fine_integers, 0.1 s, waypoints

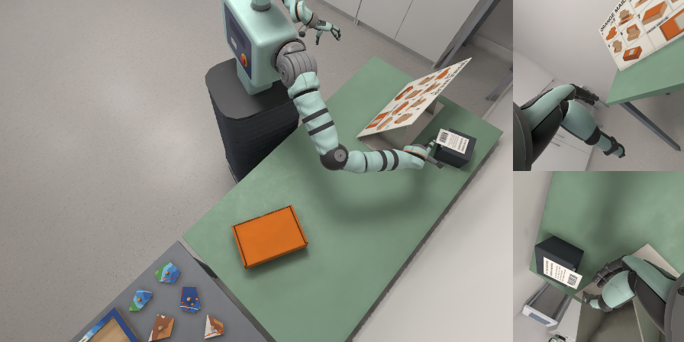R 455 -577 134, 97 24 -3, -6 9 -99, 25, tips 13 21 104, 18 58 105, 3 58 105. L 391 77 142, 27 -15 -95, -84 46 -31, 81, tips 13 10 103, 18 -88 105, 3 -89 106. Base. Camera -355 -813 1143, 14 39 -91, 90 -43 -4
45547,-57725,13388,-12778,11041,-9353,2481,1315,2050,10434,1784,5787,10529,340,5795,10545,39090,7671,14208,-15083,25382,-3993,8060,1300,1016,10308,1782,-8774,10471,335,-8940,10555,0,0,0

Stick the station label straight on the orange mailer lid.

46421,-57680,12007,-12674,10993,-9372,2497,1312,2033,10435,1780,5826,10526,339,5798,10541,39136,7681,14190,-15190,25304,-4054,8060,1294,1016,10306,1812,-8921,10400,338,-8937,10560,11,6,1
